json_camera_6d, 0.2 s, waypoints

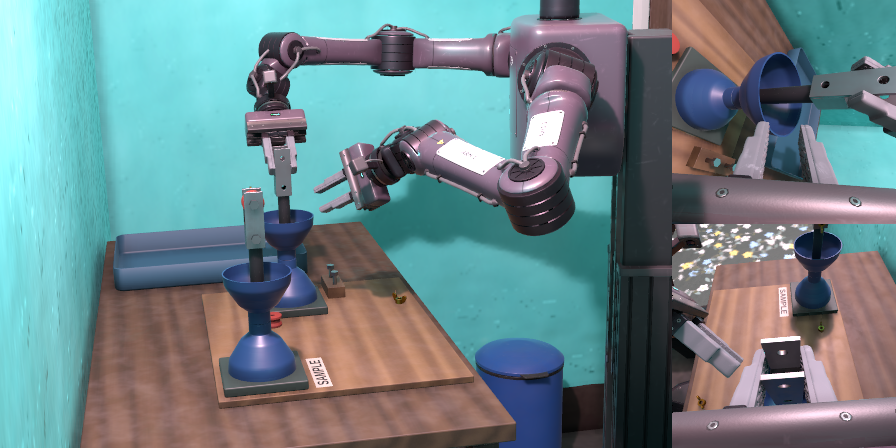R -97 -105 1940, 16 79 -60, -98 8 -16, 28. L -21 -47 1936, -75 38 54, -28 -92 26, 27. Base. Camera 683, -3 -97 -26
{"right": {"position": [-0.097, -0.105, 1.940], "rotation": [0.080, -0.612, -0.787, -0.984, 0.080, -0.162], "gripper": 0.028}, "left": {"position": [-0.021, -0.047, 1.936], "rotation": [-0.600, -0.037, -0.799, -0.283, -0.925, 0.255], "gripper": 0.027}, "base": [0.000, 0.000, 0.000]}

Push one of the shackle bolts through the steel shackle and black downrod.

{"right": {"position": [-0.098, -0.103, 1.940], "rotation": [0.079, -0.611, -0.787, -0.984, 0.081, -0.161], "gripper": 0.017}, "left": {"position": [-0.002, -0.038, 1.954], "rotation": [-0.654, -0.272, -0.706, -0.163, -0.861, 0.482], "gripper": 0.027}, "base": [0.000, 0.000, 0.000]}
